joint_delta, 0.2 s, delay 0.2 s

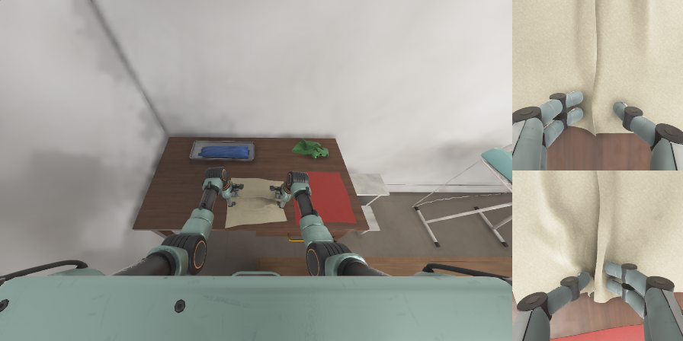R joints 15 -9 64 3 -74 4, 509 -105 818, 9 19 -98, 99 -6 8, 18, tips 0 -18 144, 12 17 146, -12 18 146. L joints 19 -9 60 4 -76 -1, 516 126 818, 5 -22 -97, -100 3 -6, 36, tips 0 27 145, 12 -26 146, -12 -26 146. Torso joints 877. Base. Head 0 55. Camera 124 25 1630, 57 -1 -82, 0 -100 2

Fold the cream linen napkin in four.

R494499504499508498484t500508499i500493498m500493499 L495500503501508498469t500483496i500514497m500514497 B500500500 E500500
